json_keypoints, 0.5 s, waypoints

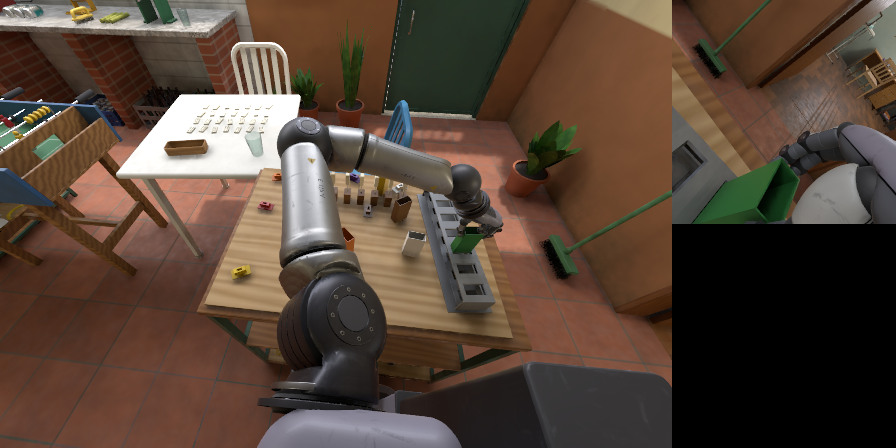R -247 -463 923, -3 1 -100, -100 -8 3, 41, tips 12 11 104, 20 65 105, 5 65 105, -8 36 47. Base. Head -85 52. Camera 56 -78 1418, 5 -61 -79, -100 -9 0
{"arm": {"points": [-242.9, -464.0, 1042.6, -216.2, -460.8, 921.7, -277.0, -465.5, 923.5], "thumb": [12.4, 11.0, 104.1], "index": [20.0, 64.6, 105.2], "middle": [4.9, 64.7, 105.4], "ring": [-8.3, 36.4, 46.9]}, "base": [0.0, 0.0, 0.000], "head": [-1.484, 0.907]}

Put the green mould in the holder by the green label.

{"arm": {"points": [-243.4, -464.0, 995.8, -224.4, -461.4, 875.2, -270.0, -464.9, 876.6], "thumb": [13.6, 26.7, 101.6], "index": [19.0, 57.3, 104.2], "middle": [5.3, 57.1, 103.0], "ring": [-8.2, 36.5, 47.0]}}
